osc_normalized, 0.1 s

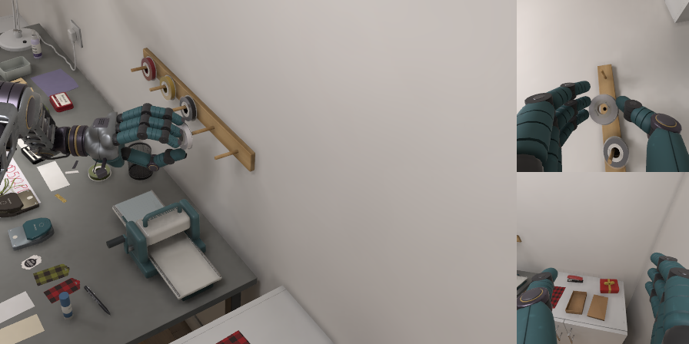R 624 82 576, 60 77 -23, 80 -60 7, 202, tips 0 -119 232, 37 116 235, 0 116 235, -37 116 235. L 194 1006 394, 99 12 7, 4 17 -98, 55, tips 0 44 231, 37 -39 234, 0 -39 234, -37 -46 235. Camera 632 -354 1539, -11 74 -66, 98 19 4

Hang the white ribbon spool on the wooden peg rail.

[0.000, 0.000, 0.000, 0.000, 0.000, 0.000, -1.00, 0.000, 0.000, 0.000, 0.000, 0.000, 0.000, 0.000, 0.000, 0.000, 0.000, 0.000, 0.000, 0.029, 0.030, -0.004, 0.000, 0.000, 0.000, 0.49, 0.000, 0.000, 0.000, 0.000, 0.000, 0.000, 0.000, 0.000, 0.000, 0.000, 0.000, 0.000]
